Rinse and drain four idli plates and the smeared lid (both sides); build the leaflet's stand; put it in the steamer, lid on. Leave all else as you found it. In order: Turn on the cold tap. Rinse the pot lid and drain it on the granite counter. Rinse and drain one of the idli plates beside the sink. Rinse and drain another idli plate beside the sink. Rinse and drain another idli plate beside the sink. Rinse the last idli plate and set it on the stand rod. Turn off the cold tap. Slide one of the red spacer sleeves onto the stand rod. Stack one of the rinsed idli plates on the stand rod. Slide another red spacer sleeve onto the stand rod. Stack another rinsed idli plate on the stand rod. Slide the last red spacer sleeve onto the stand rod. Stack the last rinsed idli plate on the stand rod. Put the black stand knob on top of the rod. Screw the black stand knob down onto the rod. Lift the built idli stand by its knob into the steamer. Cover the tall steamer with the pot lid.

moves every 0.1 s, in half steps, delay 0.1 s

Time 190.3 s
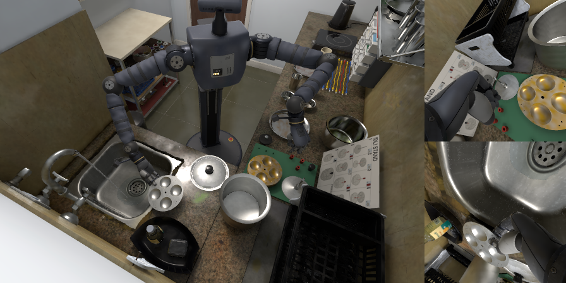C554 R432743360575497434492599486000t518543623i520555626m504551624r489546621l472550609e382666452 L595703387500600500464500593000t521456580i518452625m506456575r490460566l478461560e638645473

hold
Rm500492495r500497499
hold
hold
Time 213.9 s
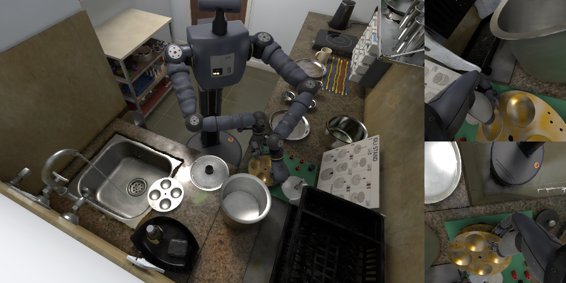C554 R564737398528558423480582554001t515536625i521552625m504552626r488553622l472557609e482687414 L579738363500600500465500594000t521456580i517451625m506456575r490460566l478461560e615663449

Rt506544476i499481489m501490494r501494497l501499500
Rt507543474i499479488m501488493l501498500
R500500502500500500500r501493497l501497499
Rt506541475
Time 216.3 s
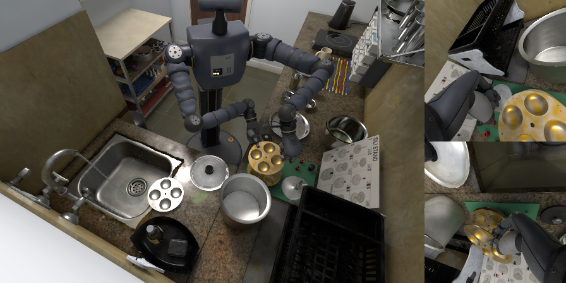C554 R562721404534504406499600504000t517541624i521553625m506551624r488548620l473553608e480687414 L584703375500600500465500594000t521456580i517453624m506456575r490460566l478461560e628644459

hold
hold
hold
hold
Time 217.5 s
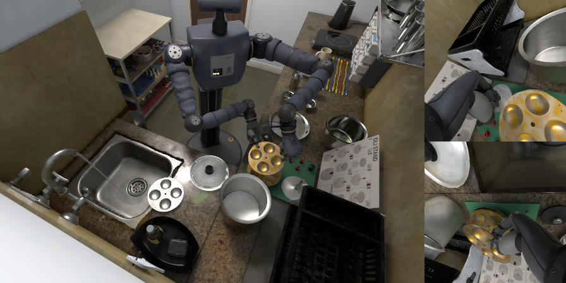C554 R562721404535504406499600504000t517541624i521553625m507551624r488548620l473553608e480687414 L584703374500600500465500594000t521456580i517453624m506456575r490460566l478461560e628644459

hold
hold
hold
hold
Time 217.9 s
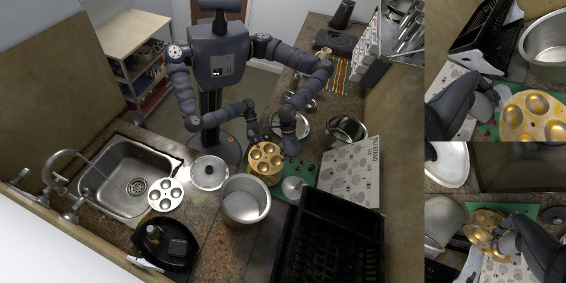C554 R562721404535504406499600504000t517541624i521553625m507551624r488548620l473553608e480687414 L584703374500600500465500594000t521456580i517453624m506456575r490460566l478461560e628644459

hold
hold
hold
hold
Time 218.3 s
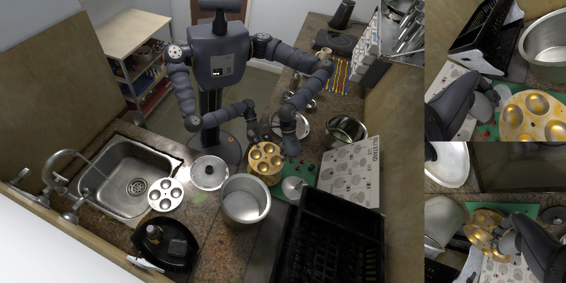C554 R562721404535504406499600504000t517541624i521553625m507551624r488548620l473553608e480687414 L584703375500600500465500594000t521456580i517453624m506456575r490460566l478461560e628644459

hold
hold
hold
hold
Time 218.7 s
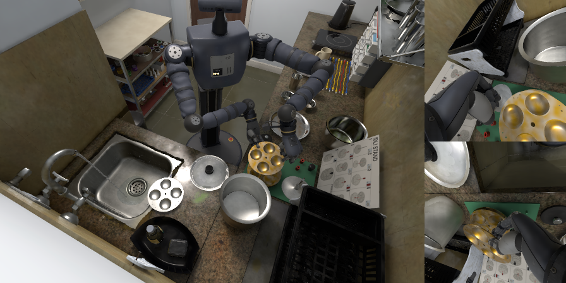C554 R562721404535504406499600504000t517541624i521553625m507551624r488548620l473553608e480687414 L584703375500600500465500594000t521456580i517453624m506456575r490460566l478461560e628644459

hold
hold
hold
hold
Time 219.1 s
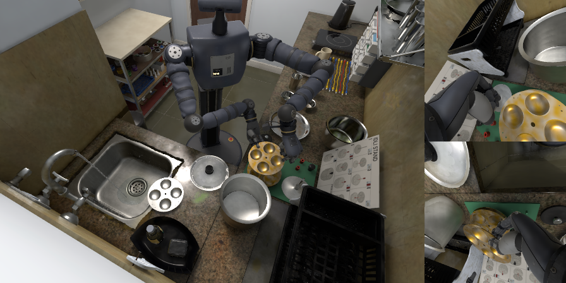C554 R562721404535504406499600504000t517541624i521553625m507551624r488548620l473553608e480687414 L584703374500600500465500594000t521456580i517453624m506456575r490460566l478461560e628644459

hold
Rt501540475m498489494r500498499
hold
Ri498477487m500491495
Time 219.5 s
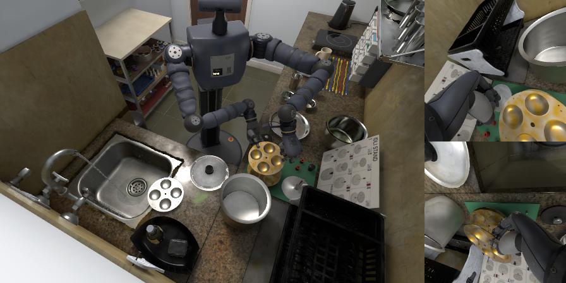C554 R562721404535504406499600504000t516541624i521553625m502550624r488547620l473553608e480687414 L584703374500600500465500594000t521456580i517453624m506456575r490460566l478461560e628644459

Rm503495497
hold
Ri498478488m500491495
hold
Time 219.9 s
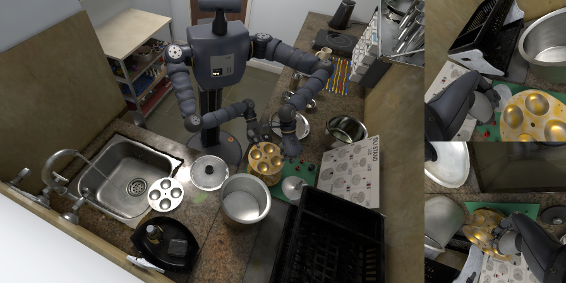C554 R562721404535504406499600504000t516541624i521553624m504551624r488549621l473553608e480687414 L584703375500600500465500594000t521456580i517453624m506456575r490460566l478461560e628644459

hold
Rm502492497r501496498
hold
R490500503498502498500
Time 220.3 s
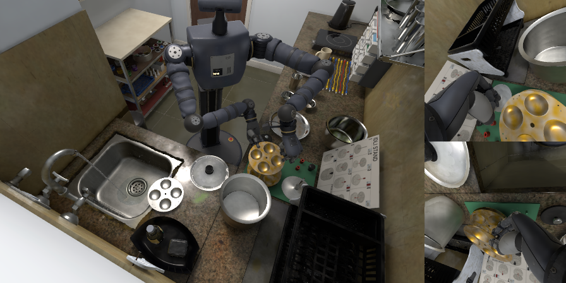C554 R562721404535504406499600504000t516541624i521553624m504551625r488548621l473553608e480687414 L584703375500600500465500594000t521456580i517453624m506456575r490460566l478461560e628644459

R451506510497504486500i498477488m501491496r500497499
R411512516496508474500
R391512516494508468500
R389510514492508469500t501539476i498478488m500491495r501496498
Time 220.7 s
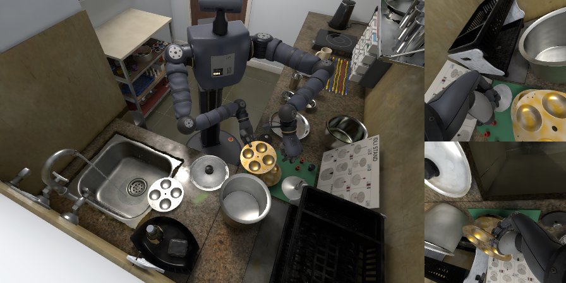C554 R546723407530496405515599501000t516541624i521553624m504551625r488549621l473553608e466691412 L584703374500600500465500594000t521456580i517453624m506456575r490460566l478461560e628644459

R390510508488508471500
R394508502486508473500
R395504493482506477500
R393500486480504479500i499477488m502493497e398480509
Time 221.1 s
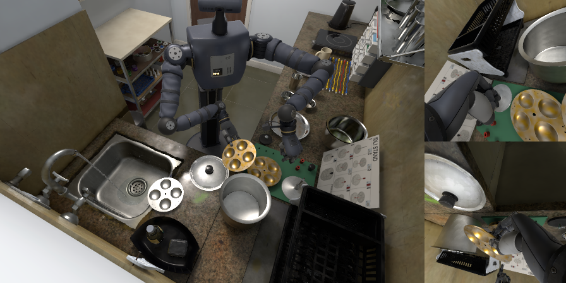C554 R523724407523482404534594491000t515541624i520553624m502550624r488548621l473553608e443692414 L584703375500600500465500594000t521456580i517453624m506456575r490460566l478461560e628644459

R392496478479504483500e401472511
R394494473479506485500e403468517
R398492469479506487500m501491496e396472533
R397488467479504491500e395468544
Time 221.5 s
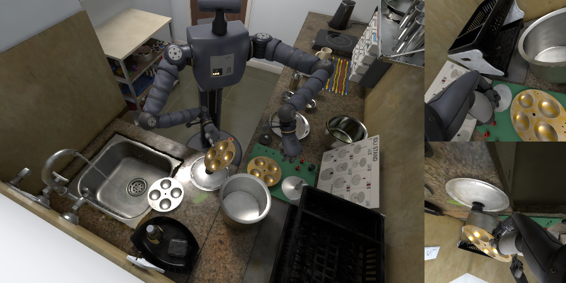C554 R500722402517466408543587476000t515541624i520553624m503551625r488548621l473553608e421686418 L584703374500600500465500594000t521456580i517453624m506456575r490460566l478461560e628644459

R396488469479504493500
R396488471484504495500e405456551
R394490473488506495500e406452559
R394492477
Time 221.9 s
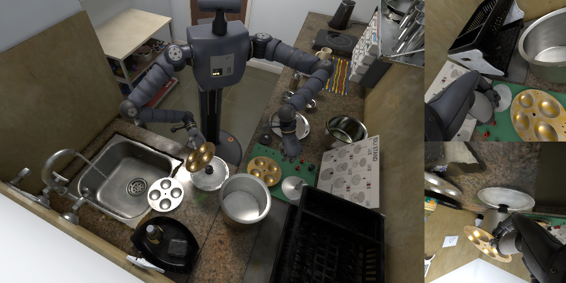C554 R477719396513455412546582465000t515541624i520553624m503550625r488548621l473553608e400676429 L584703374500600500465500594000t521456580i517453624m506456575r490460566l478461560e628645459

R393496484502504496500
R393500490510504495500
R393504496518504495500
R396510499526504494500
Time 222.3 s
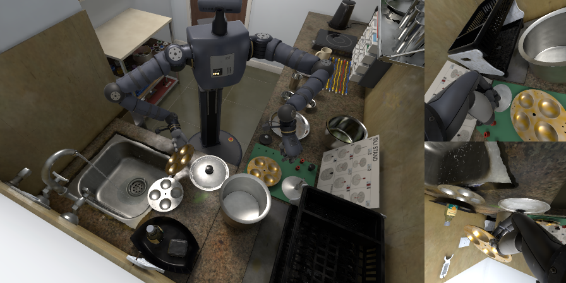C554 R454720393509461409548582469000t515541624i520553624m502550625r488548621l473553608e384662444 L584703374500600500465500594000t521456580i517453624m506456575r490460566l478461560e628644459

R400514501531504492500
R408518503535504491500
R422518502535506491500
R434520501535506489500
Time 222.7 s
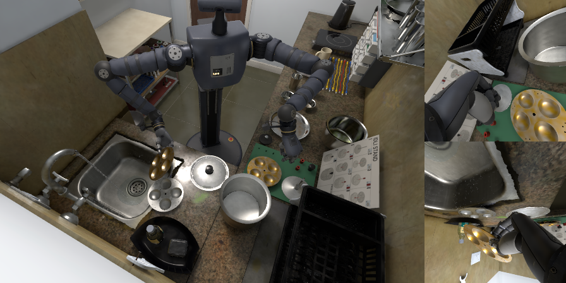C554 R434724393504484401552585489000t515541624i520553624m502550625r488548621l473553608e376647462 L584703375500600500465500594000t521456580i517453624m506456575r490460566l478461560e628644459

R442522500535504489500
R444522500537504491500t500539476i499477487m502492495r500498499
R446522500537506491500
R448522500535508489500
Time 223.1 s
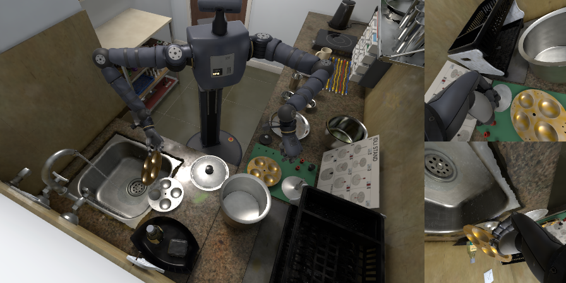C554 R421730393500511401558581509000t515541624i520553624m503551624r488549621l473553608e375640472 L584703375500600500465500594000t521456580i517453624m506456575r490460566l478461560e628644459

R450524500535508489500
R452524497535508489500
R454522495535508489500
R456522497535508489500
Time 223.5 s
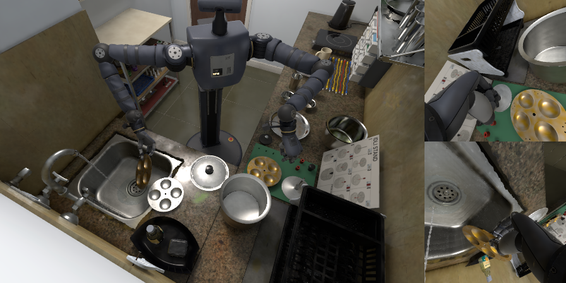C554 R411736393496537407565571526000t515541624i521553624m503551624r488549621l473553608e374639476 L584703374500600500465500594000t521456580i517453624m506456575r490460566l478461560e628644459

R458524497535510489500
R458524495535510489500
R459524493535510489500
R459524493533510492500i498478488m502491495r501496498
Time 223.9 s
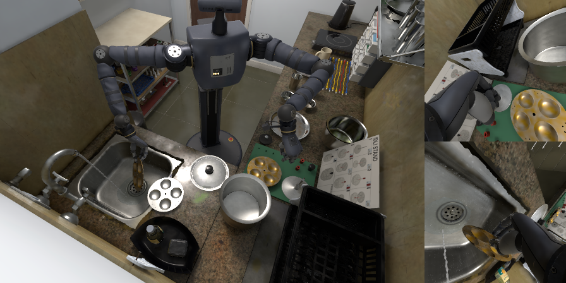C554 R401742393494560420573557538000t515541624i521553624m503551624r488549621l473553608e374642474 L584703375500600500465500594000t521456580i517453624m506456575r490460566l478461560e628644459

R457526493533510492500
R455526489529510492500
R456526479518508495500i497479489m500490495
R456526469508504497500
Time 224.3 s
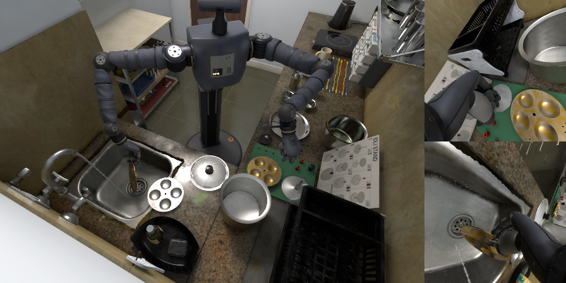C554 R392749390493575435578545543000t515541624i522552624m505551624r488549621l473553608e375645465 L584703375500600500465500594000t521456580i517453624m506456575r490460566l478461560e628644459

R453526463
R453526461
R453528461500500502500
R457524465
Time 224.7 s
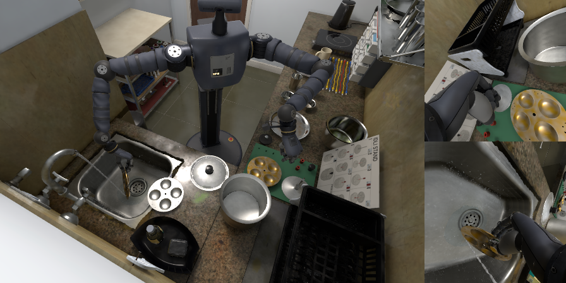C554 R382754382493576436579544544000t515541624i522552624m505551625r488549621l473553608e378651455 L584703375500600500465500594000t521456580i517453624m506456575r490460566l478461560e628644459

R474514480
R492504495
hold
hold
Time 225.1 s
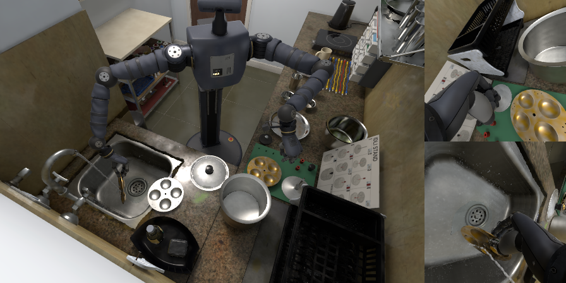C554 R379756379493576436578544544000t515541624i522552624m505551625r488549621l473553608e380653451 L584703374500600500465500594000t521456580i517453624m506456575r490460566l478461560e628644459

hold
hold
hold
R502498498
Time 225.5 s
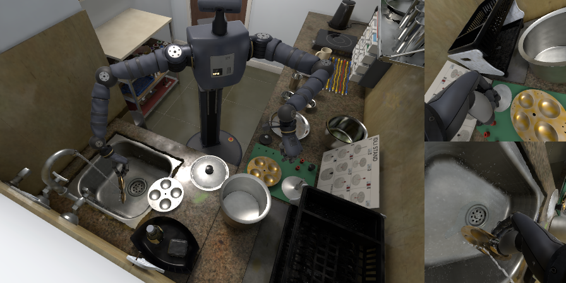C554 R379756379493576436578544544000t515541624i522552624m505551625r488549621l473553608e380653451 L584703374500600500465500594000t521456580i517453624m506456575r490460566l478461560e628644459

R504498494
R505500492
R505500492
R503498492
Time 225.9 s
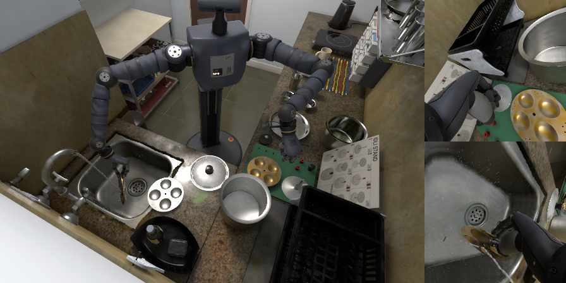C554 R380757378493576436578544544000t515541624i522552624m505551625r488549621l473553608e380653450 L584703374500600500465500594000t521456580i517453624m506456575r490460566l478461560e628644459

R503498492
R503498492
R505500492500500498500
R506500494500502496500
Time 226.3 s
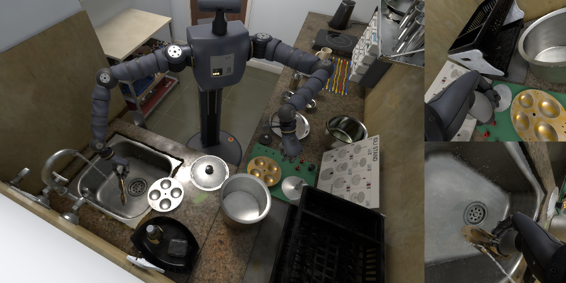C554 R380756376493577436579544544000t515541624i522552624m505551625r488549621l473553608e381654449 L584703375500600500465500594000t521456580i517453624m506456575r490460566l478461560e628644459

R504498494500506494500
R504496496499514490500
R506496498497522484500
R504498500496526478500
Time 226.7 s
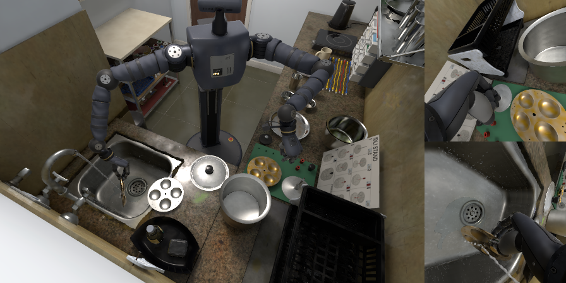C554 R381756375493577436586538535000t515541624i522552624m505551625r488549621l473553608e381654449 L584703374500600500465500594000t521456580i517453624m506456575r490460566l478461560e628644459

R504498500496528476500
R504498500496530474500
R504496500496530474500
R504496500496530476500i497479489r501494497
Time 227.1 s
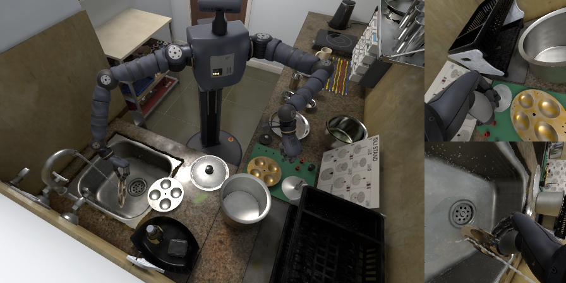C554 R382756375493577436597521515000t515541624i522552624m505551625r488549621l473553608e381655450 L584703374500600500465500594000t521456580i517453624m506456575r490460566l478461560e628644459

R506498500496530476500
R506498500496530474500
R506498500496530474500
R506496500496530474500
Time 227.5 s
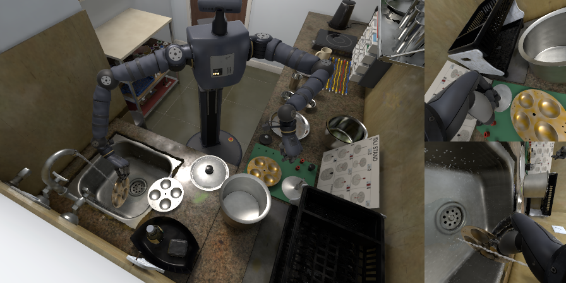C554 R383756374493577436600503492000t515541624i521553624m505551625r488549621l473553608e380656451 L584703374500600500465500594000t521456580i517453624m506456575r490460566l478461560e628644459

R506496500496530474500
R506496500496528476500
R506498500496528476500t506541474m500489494r500496498
R506498500496530474500
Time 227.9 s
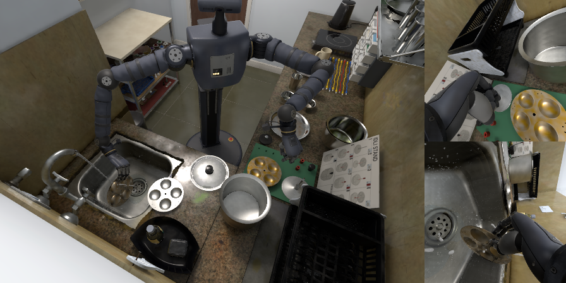C554 R384755374493577436594484471000t516541624i521553625m505551625r488549621l473553608e380656451 L584703375500600500465500594000t521456580i517453624m506456575r490460566l478461560e628644459

R506498500496530474500
R506498500498528478500
R504496502499522482500
R504496504497516488500
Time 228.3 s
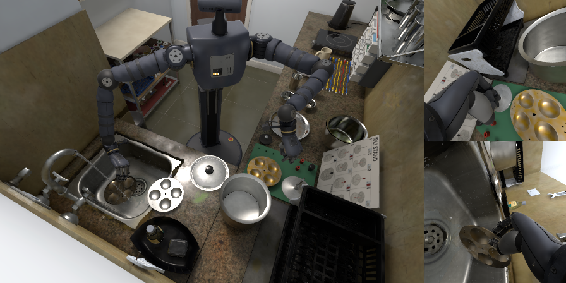C554 R385755374493577436583469453000t517542624i521554625m504551624r487548620l473553608e380657452 L584703374500600500465500594000t521456580i517453624m506456575r490460566l478461560e628644459

R504498506497508492500
R506500506
R506500506500502500500
R505498508
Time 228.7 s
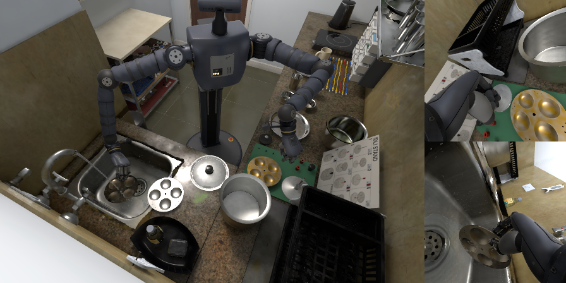C554 R386755375493577436580466450000t517542624i521554625m504551624r487548620l473553608e380657453 L584703374500600500465500594000t521456580i517453624m506456575r490460566l478461560e628644459

R505498508
R505500508
R505500508
R505498508
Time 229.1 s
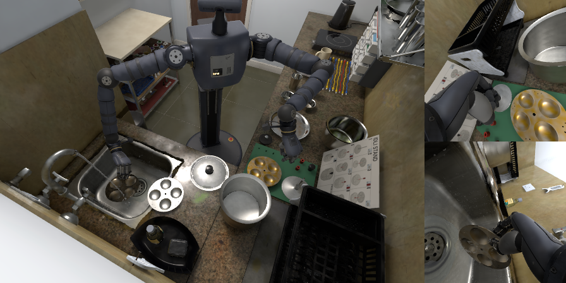C554 R387755377493577436580466450000t517542624i521554625m504551624r487548620l473553608e379656453 L584703375500600500465500594000t521456580i517453624m506456575r490460566l478461560e628644459

R504498506
hold
hold
hold
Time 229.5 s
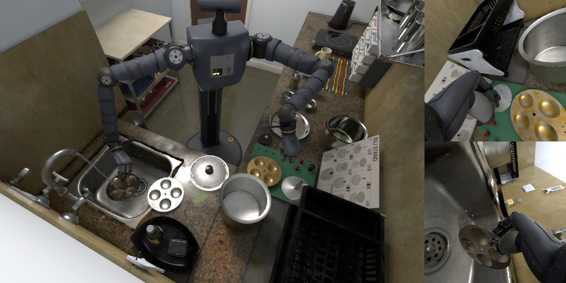C554 R388755377493577436580466450000t517542624i521554625m504551624r487548620l473553608e379655454 L584703375500600500465500594000t521456580i517453624m506456575r490460566l478461560e628644459

hold
hold
hold
hold
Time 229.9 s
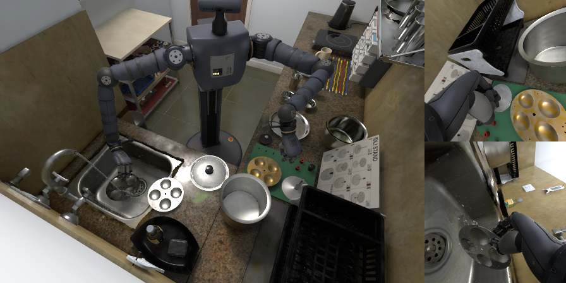C554 R388755377493577436580466450000t517542624i521554625m504551624r487548620l473553608e379655454 L584703374500600500465500594000t521456580i517453624m506456575r490460566l478461560e628644459

hold
hold
hold
hold
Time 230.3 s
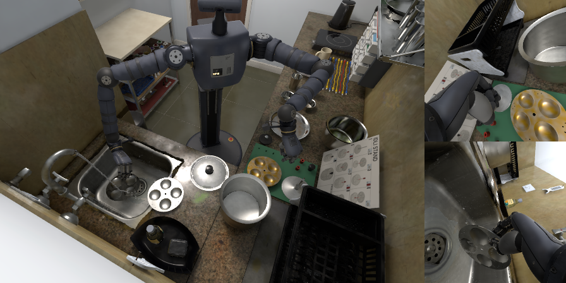C554 R388755377493577436580466450000t517542624i521554625m504551624r487548620l473553608e379656454 L584703374500600500465500594000t521456580i517453624m506456575r490460566l478461560e628644459

hold
hold
hold
hold
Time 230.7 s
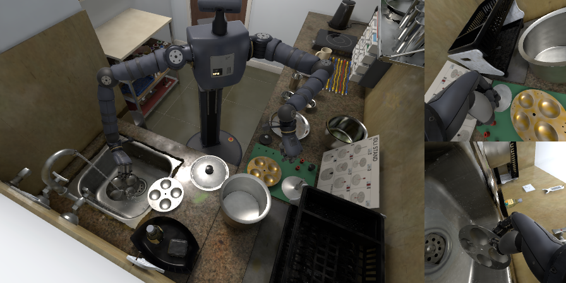C554 R388755377493577436580466450000t517542624i521554625m504551624r487548620l473553608e379656454 L584703374500600500465500594000t521456580i517453624m506456575r490460566l478461560e628644459

hold
hold
hold
hold
